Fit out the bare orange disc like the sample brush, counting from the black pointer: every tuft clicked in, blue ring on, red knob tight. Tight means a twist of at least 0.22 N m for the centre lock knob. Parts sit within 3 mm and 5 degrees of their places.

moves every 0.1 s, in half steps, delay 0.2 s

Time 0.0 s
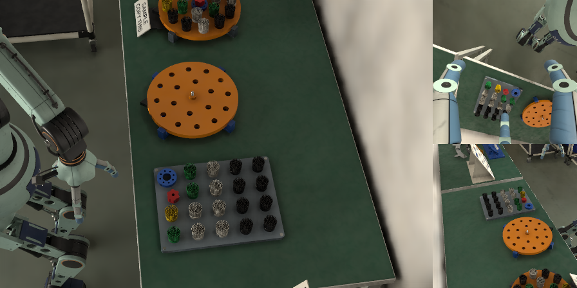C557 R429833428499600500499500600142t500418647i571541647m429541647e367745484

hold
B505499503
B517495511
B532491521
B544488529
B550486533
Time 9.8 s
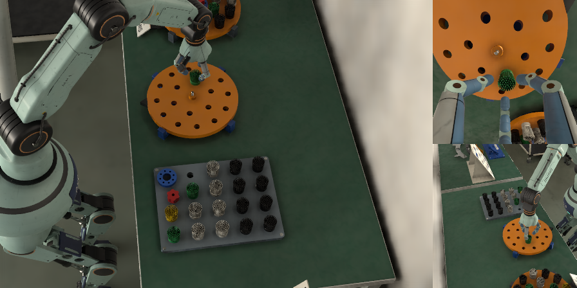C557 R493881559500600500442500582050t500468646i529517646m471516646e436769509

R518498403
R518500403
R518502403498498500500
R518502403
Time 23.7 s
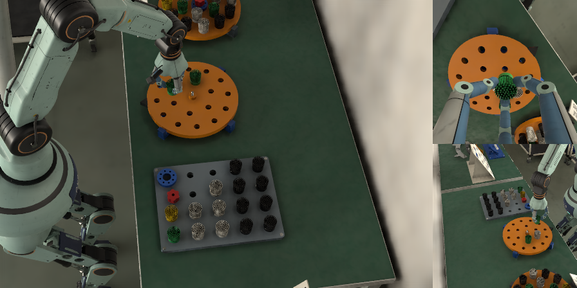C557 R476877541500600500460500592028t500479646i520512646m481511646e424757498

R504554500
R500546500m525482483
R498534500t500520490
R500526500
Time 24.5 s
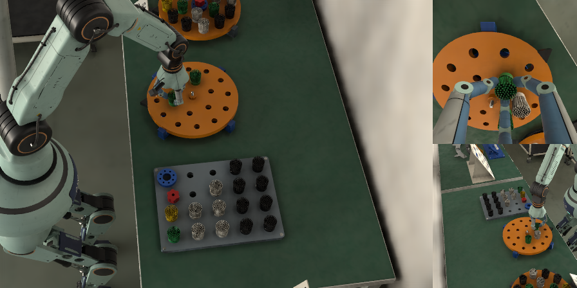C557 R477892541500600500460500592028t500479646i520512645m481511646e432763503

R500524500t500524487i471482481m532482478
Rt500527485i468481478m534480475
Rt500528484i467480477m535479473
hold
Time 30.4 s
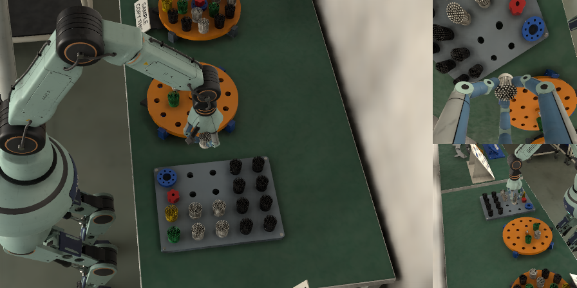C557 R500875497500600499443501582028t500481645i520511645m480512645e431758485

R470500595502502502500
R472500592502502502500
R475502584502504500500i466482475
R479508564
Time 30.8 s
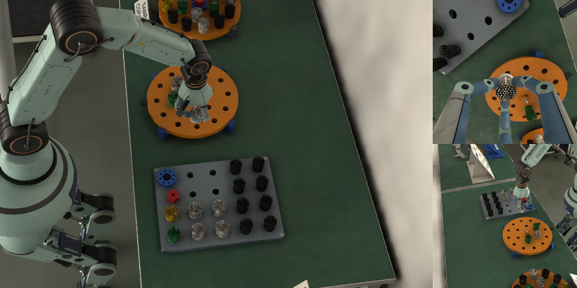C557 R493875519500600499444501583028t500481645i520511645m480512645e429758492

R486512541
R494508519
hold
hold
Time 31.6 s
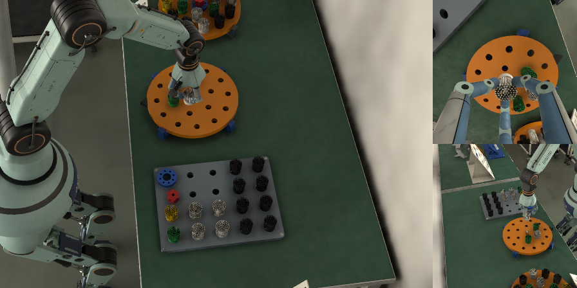C557 R489876532500600500446500584028t500481645i519511645m479512645e429759496

R502554498
R502544500
R500534500
R500524500
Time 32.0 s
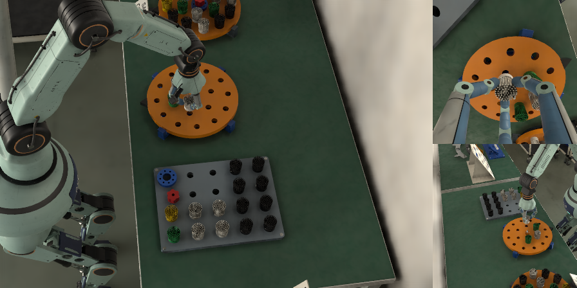C557 R489886531500600500446500584028t500481645i519511645m479512645e434763498

R500522500
R500522500
R500522500
R500522500
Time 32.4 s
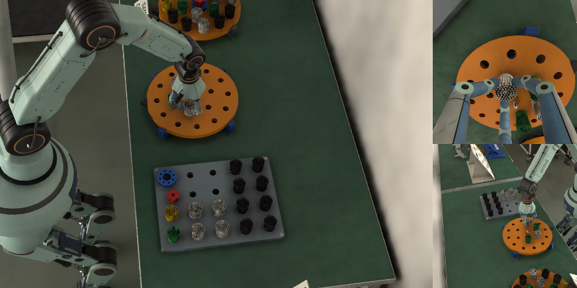C557 R489892531500600500446500584028t500481645i519511645m479512645e437765499

R500522500i467481476m534480476
R502522502
hold
hold
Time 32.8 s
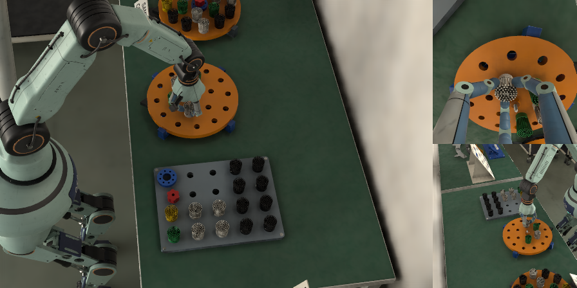C557 R489893531501600501446500584027t500481645i519511644m480512645e437766500

R502510502t500514494i482490491m519489491
R502500502t500501500i499500500m501500500
R502500500t500498500i501501500m499501500
R500496500t500496500i502502500m497502500
R500472502t500490500i506503500m493503500
R500444496t500488501i507504501m492504501
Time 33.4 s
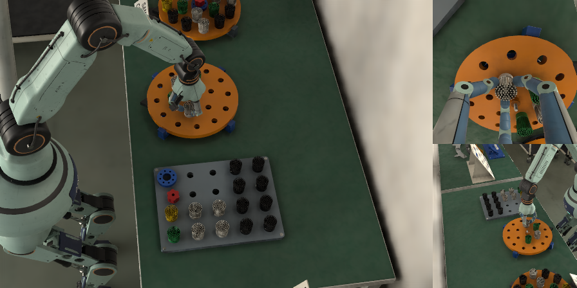C557 R489892531500600500446500584032t500479646i522512645m478513645e437765499

R497434470500502500500t500492501i508505501m495502501
R494442439i503502501
R493466415500504502500
R491488400498506502500m501500500
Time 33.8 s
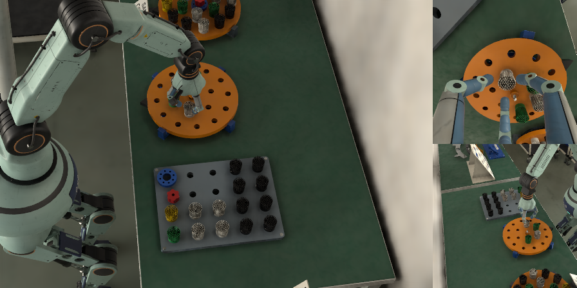C557 R489881526501600500446500584051t500467646i529517646m471517646e429759493

R491500394498506500500
R491500392498506500500
R491500392498506500500
R491500392498506500500
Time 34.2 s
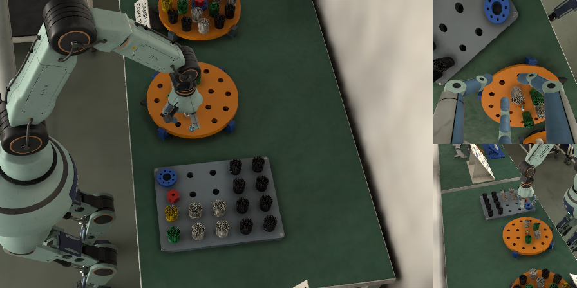C557 R487878504500600501450500586050t500467647i529517647m471517646e424755485

R491502394498506500500
R491502392498506500500
R493500393498506500500
R493500393498506502500
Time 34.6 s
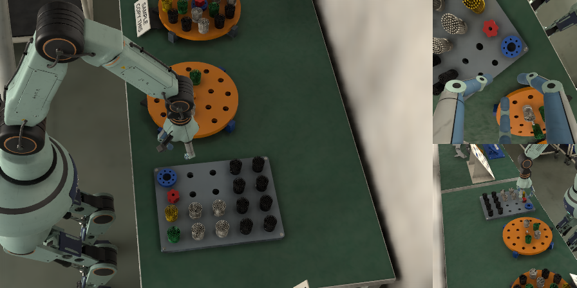C557 R485878481500600501454499589050t500467647i529517647m472517646e422753478

R491502392498506502500
R491502392498506500500
R491500392498506500500
R493504395498506500500
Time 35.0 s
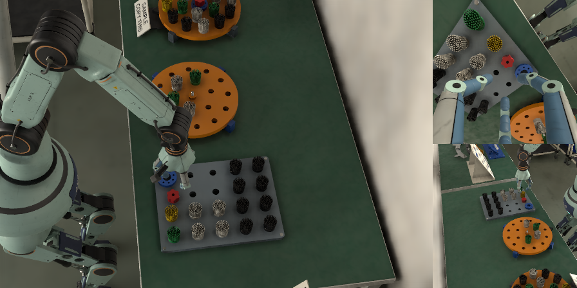C557 R483878457500600501458499591050t500467647i529517647m472517646e422753471

R494520403496506500500
R495538415496506502500
R498546447
R500546478
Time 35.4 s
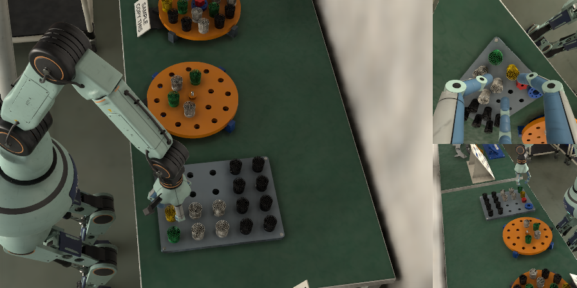C557 R481881435500600501462499592050t500467647i529517647m472517646e427756463

R501528494
hold
hold
hold
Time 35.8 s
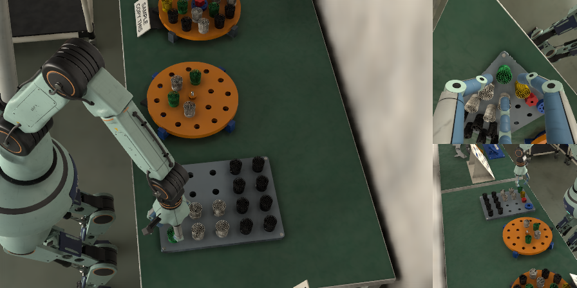C557 R481888430500600500463500593050t500467647i529517647m472517646e431759460

hold
R500530498t500505500i496498500m504498500
R500556496
R500554498t500505500i496498500m504498500
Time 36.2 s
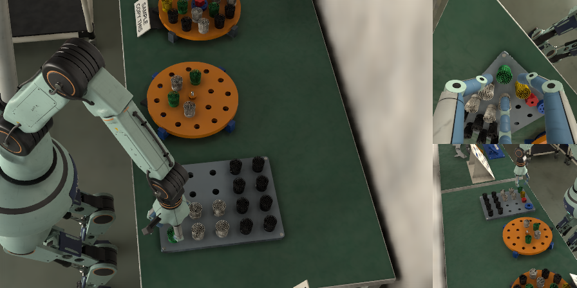C557 R481891430500600500463500593049t500468647i528516647m472516646e433760459

R500540500t500505500i496497500m504497500
R498522500t500505500i496497500
Rt500505500i496498500m504498500
Rt500505500i496498500m504498500
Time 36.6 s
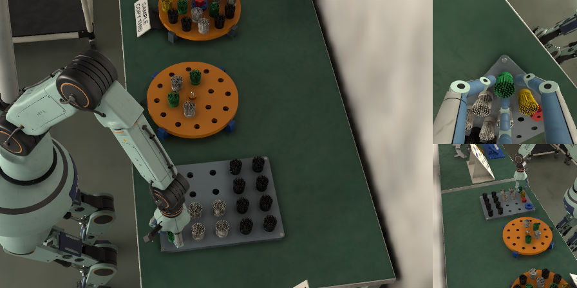C557 R481900429500600500463500593036t500475647i523513647m477513646e438765457

Rt500505500i496498500m504498500
Rt500499500i496497500m499500500
R500494500t500506497i492495496m508495496
R500470500t500518491i478488487m522487487
R500442502t500524488i474485483m528484483
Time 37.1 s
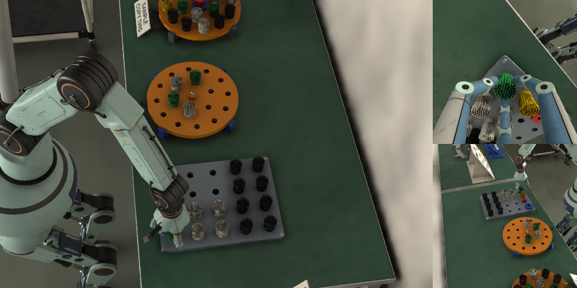C557 R481900429500600500463500593032t500477647i520511647m478513647e438765457

R499416506t500522489
R502404514t500523488i474485483m528484483
R509420543502500500500t500525486i471483480m530482480
R516446574t500528484i468481476m533480476
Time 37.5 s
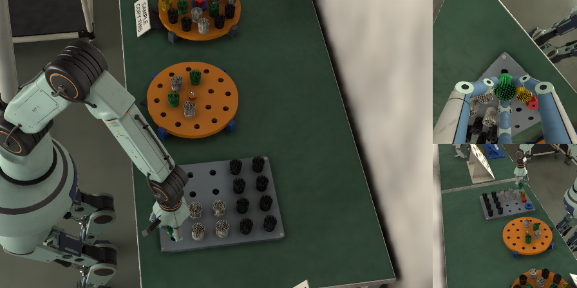C557 R481885430500600500463500593028t500479646i519511646m480512646e427757462

R520472595t500529483i467481475m535479475
R521492603502502500500
R521500605
R523500607
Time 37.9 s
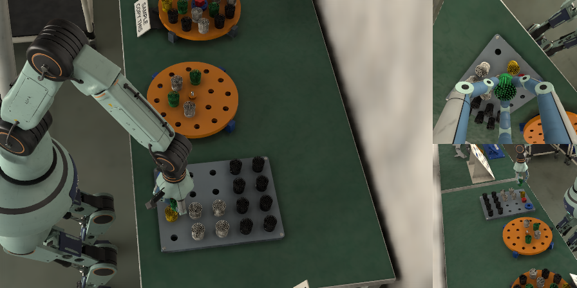C557 R485875447500600500463500593027t500480646i518511646m480512645e422753471

R523500607
R523500607
R523500607
R523502607502502500500
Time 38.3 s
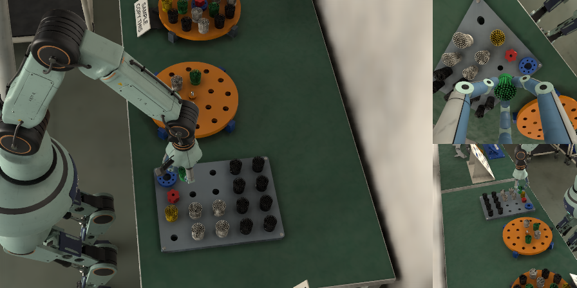C557 R490874471500600499464501593027t500480646i518511646m480512646e424754477

R523502607
R523500605
R523500607
R523502605
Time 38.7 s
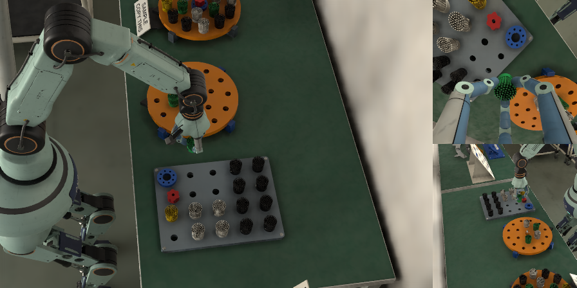C557 R495874494500600499465501593027t500480646i518511646m480512646e428756484

R523502605
R523500607t500526485i469482478m532480478
R521500603502502500500t500527484i468481476m533480476
R520502597t500529483i467481475m534479475
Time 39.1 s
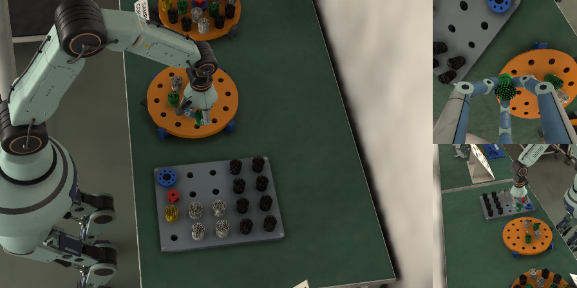C557 R499875518500600499465501594027t500480646i518511646m480512646e433761493

R516506572
R511510547t500526485i469482478m532480478
R506508523t500524487i472483481m529482481
R501504506t500520490i476486485m525484485
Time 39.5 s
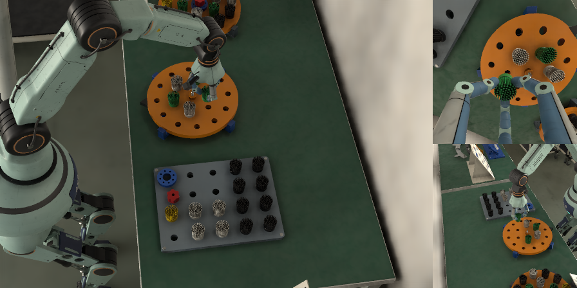C557 R503876536500600499466501594027t500480646i518511646m480512646e438767500

R500500500502500498500
hold
hold
hold
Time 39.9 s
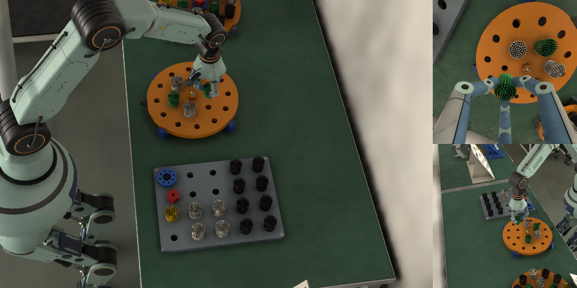C557 R504876538500600500466500594028t500480646i519511646m480512646e438767501

R500528496
R499552494
R500554496
R500546500
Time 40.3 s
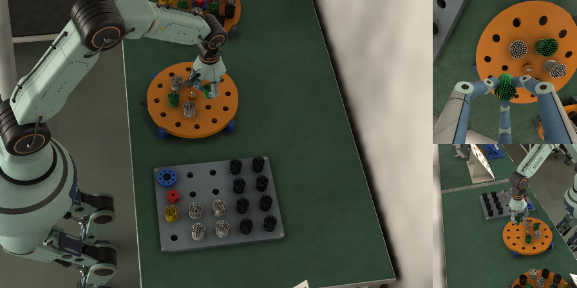C557 R503880537500600500466500594028t500480646i519511646m480512646e440769501

R500536500
R500526500
R500522500
R500522500
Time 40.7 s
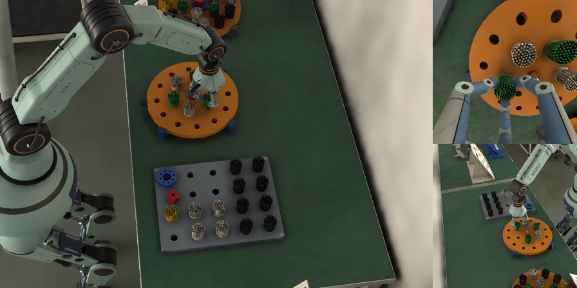C557 R504890537500600500465500594028t500480646i519511646m480512646e443772503

R500522500
R500524500t500522488i474485483m526483483
R502524500t500525486i471483480m530482480
Rt500527485i468481477m533480477
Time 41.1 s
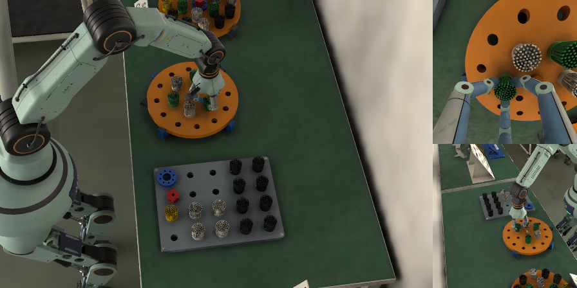C557 R503893537501600500465500594027t500480646i519511645m480512645e444773504

Rt500528484i466480475m534479475
hold
R502518500t500521489i473484483m527484483
R502510500t500508497i490494496m510494496
R502502500t500499500i501500500m499500500
R502500500t500497500i502501500m498501500
R502496500t500495500i503502500m496502500
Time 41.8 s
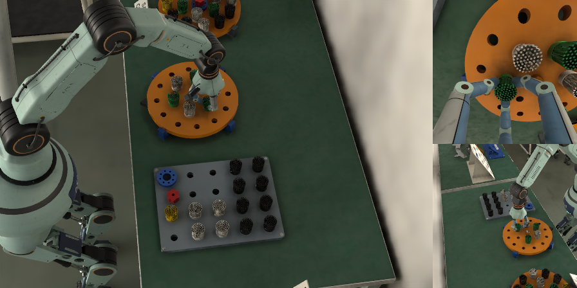C557 R503893537501600500466500594028t500480645i520511645m480513645e444773503

R500470500t500489500i507504500m492504500
R501442494t500490501i509505501m492503501
R501432470i506504501m495502501
R504440440500502502500i502501501
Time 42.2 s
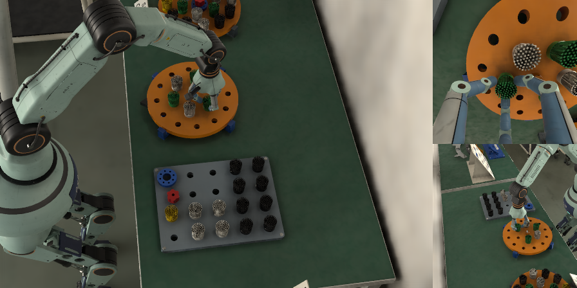C557 R504888537501600500465500594042t500471646i525514646m475516646e442770502

R509464413500504502500
R513488397500504500500
R512500391498506500500
R512500391
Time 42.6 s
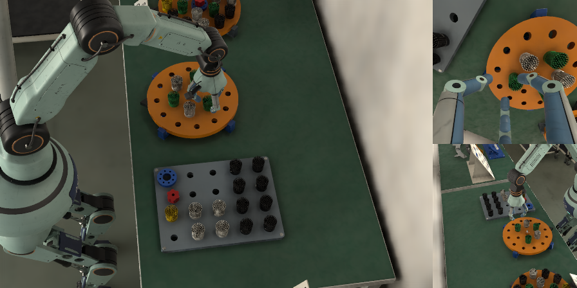C557 R505878522500600501467499594050t500467646i529517647m471517646e438764493

R512500393498504500500
R512500393498506500500
R514500391
R514500391498504500500
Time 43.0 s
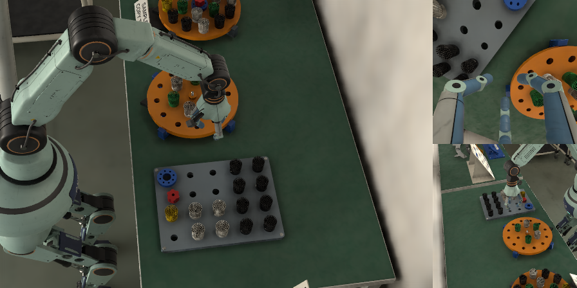C557 R508878498500600501471500596050t500467646i529517647m471517647e437763484

R512502393498506500500
R512500393
R512500393498504500500
R512500391498506500500
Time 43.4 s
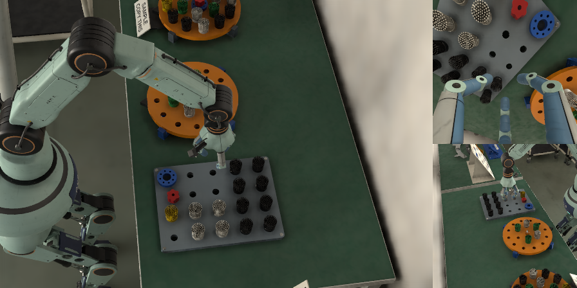C557 R510878474500600501474499597050t500467646i529517647m471517647e439763475

R513500393
R513504395500504500500
R510520403498504500500
R509536414498504500500
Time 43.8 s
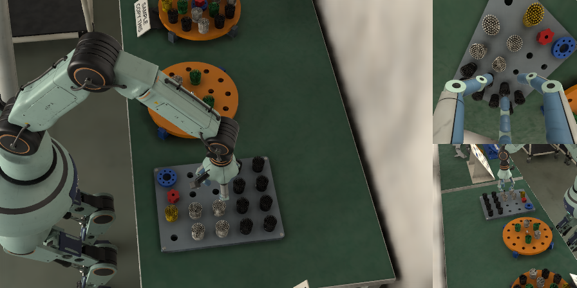C557 R513878450500600501477499597050t500467646i529517647m471517647e442766466

R508546447
R504546478
R501528494
hold
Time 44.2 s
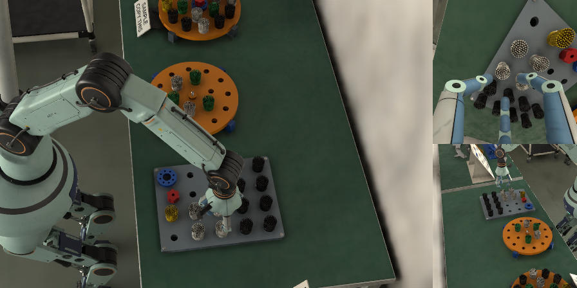C557 R515886434500600501479499598050t500467646i529516647m471517647e448773459

hold
hold
hold
R498528500t500504500i496497500m504497500
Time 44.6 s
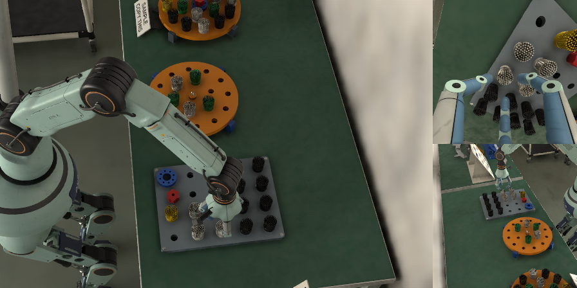C557 R515888434500600500479500598050t500467646i529516647m471517647e448773459

R496556500
R498556500t500504500i495497500m504497500
R500540500t500504500i495498500m504498500
R500520500t500504500i495498500m504498500
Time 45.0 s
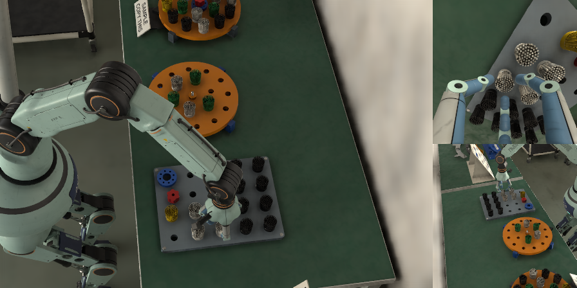C557 R514897434500600500479500598042t500471646i525514647m475514647e452777458

R500506500t500504500i495498500m504498500
Rt500504500i495497500m504498500
Rt500504500i495497500m501500500
Rt500505498i493495497m508496497
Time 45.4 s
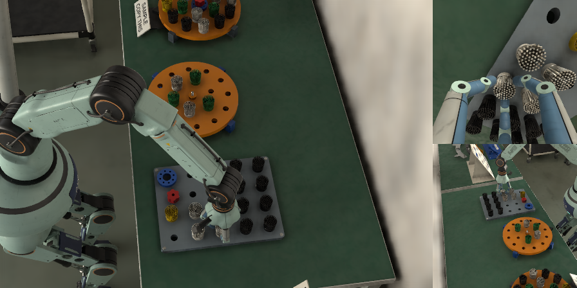C557 R514900434500600500479500598033t500475647i520512647m478513647e453778458

R500496500t500516492i479488487m522487488
R500472500t500521489i473484482m528484483
R500442500
R498416504i475485484
R499406512t500520490i475485483m527485483
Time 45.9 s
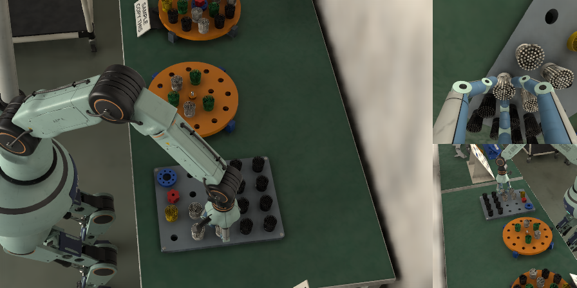C557 R514895434500600500479500598029t500477646i518511646m480511646e450775459

R498420542500498500500t500522489i473484481m529484481
R494440574t500525487i470482478m532482478
R492470594500496502500t500527484i467480474m535481474
R491490602502494502500
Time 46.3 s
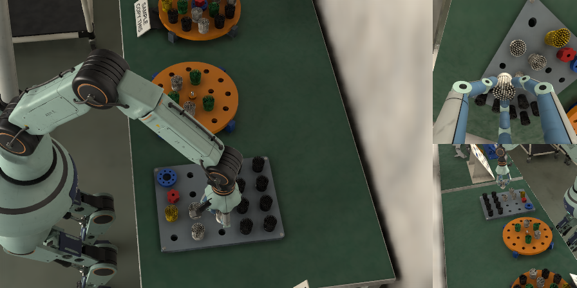C557 R514877441501600500479500598028t500478645i517511646m480511646e442766465

R493500606502494500500
R493500604502494500500t500527485
R491500606502494500500
R491500606500494500500
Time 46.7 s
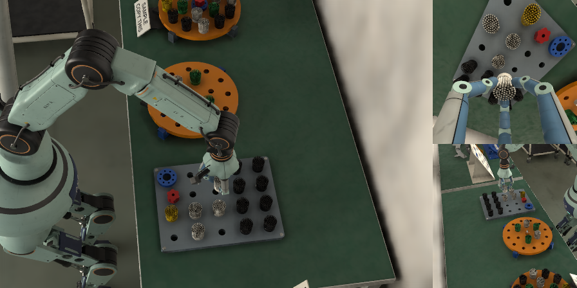C557 R512875463500600500475500597028t500478645i517511646m480511646e439763474

R493500606
R493500604502496500500
R493500604502494500500
R491500606502494502500
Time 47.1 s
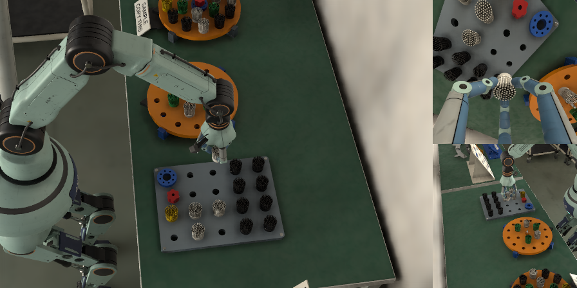C557 R510875487500600499471501596028t500478645i517511646m480511646e437762482

R491500606502494502500
R493500604502494500500
R493500606502494500500
R493500606502494500500
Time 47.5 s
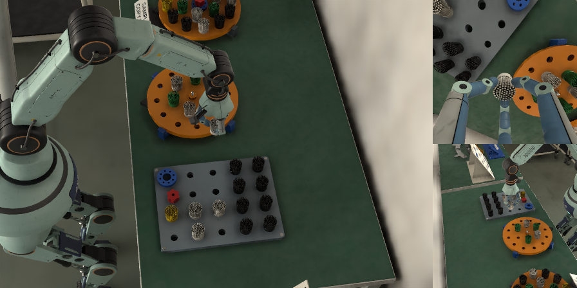C557 R508875510500600499467501594028t500478645i517511646m480511646e438764491

R492500608
R493500604502496500500
R493500600502494500500
R494502594502494500500
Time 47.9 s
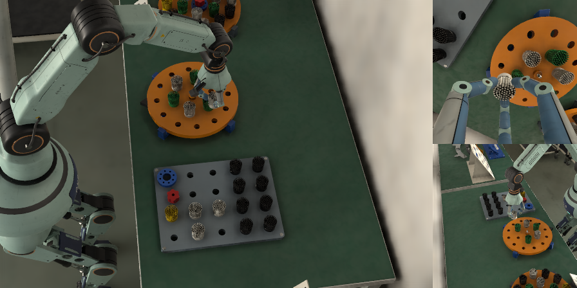C557 R507875534500600499464501593028t500478645i517511646m480511646e439768500

R496506572
R497510546502498500500
R498508522
Rt500526486i468478474m536481474
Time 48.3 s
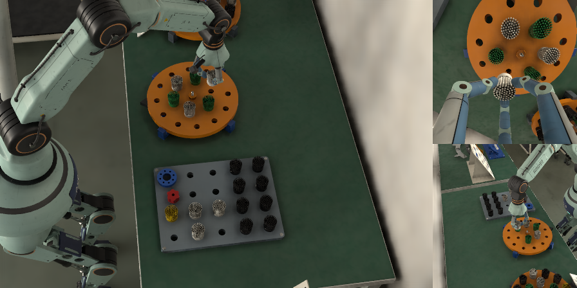C557 R505876552500600500461500592028t500478645i517511646m480511646e441772508

R500500500
hold
hold
R500526500
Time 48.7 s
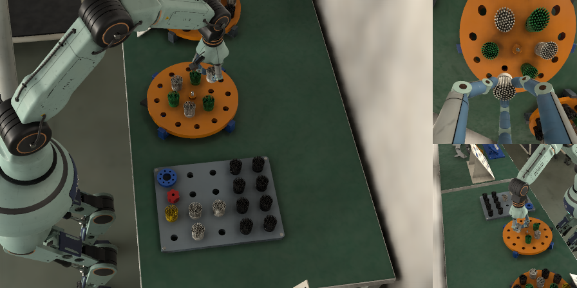C557 R505876554500600500460500592028t500478645i517511646m480511646e441773508

R498552500
R498554498
R498544498
R500534500
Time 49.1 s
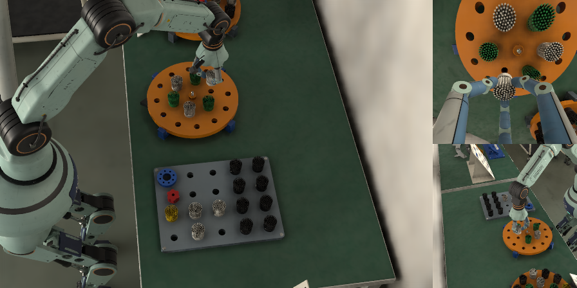C557 R505884553499600500460500592028t500478645i518511646m480511646e444776510

R500526500
R500522500
R500522500
R500522500
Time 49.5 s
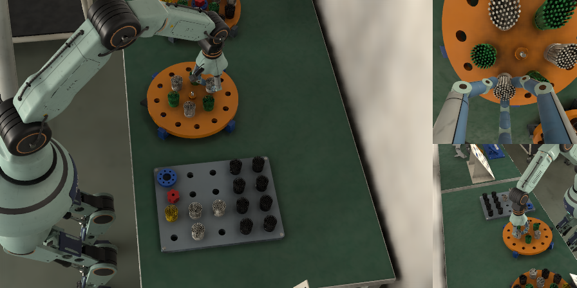C557 R505891553500600500460500592028t500478645i518511646m480511646e446779511

R500524500
R502524500t500527485i466481474m534480475
hold
hold
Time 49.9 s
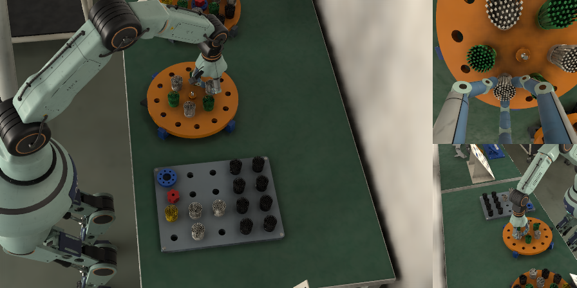C557 R505893553500600501460500592027t500478645i518511645m481511645e446779511

R502510502t500514494i481489490m519489490
R502502502t500499500i500499500m501500500
R502500502t500498500i501501500m499501500
R502496500t500496500i503502500m497502500
R500474500t500493500i507505500m493504500
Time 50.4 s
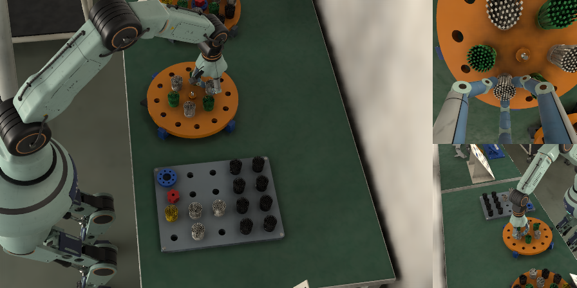C557 R505892553500600500460500592031t500476645i520511646m480512646e446779511

R500448496t500491501i509505500m492504501
R507434477500498498500t500494501i507504500m494503501
R513438451500496500500i503502501
R520460426498492500500
